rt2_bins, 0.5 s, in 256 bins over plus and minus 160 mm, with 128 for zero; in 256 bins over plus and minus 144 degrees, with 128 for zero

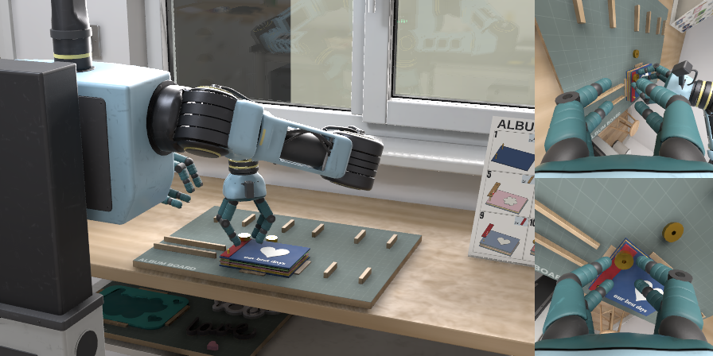R 384 -146 857, -5 -5 -100, 63 -78 0, 31, tips 18 -23 131, 19 24 131, -19 23 130, -19 -23 131. L 427 13 916, 3 -78 -62, -3 -62 78, 31, tips 19 23 131, 19 -24 131, -19 -24 131, -19 24 131. Base. Camera -1130 -885 1513, 87 40 -30, 41 -91 -1

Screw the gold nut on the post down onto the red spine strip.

0 142 126 129 128 128 181 183 128 128 128 128 128 128 128 128 128 128 128 128 128 128 128 128 128 128 184 128 128 128 128 128 128 128 128 128 128 128 128 128 128 128
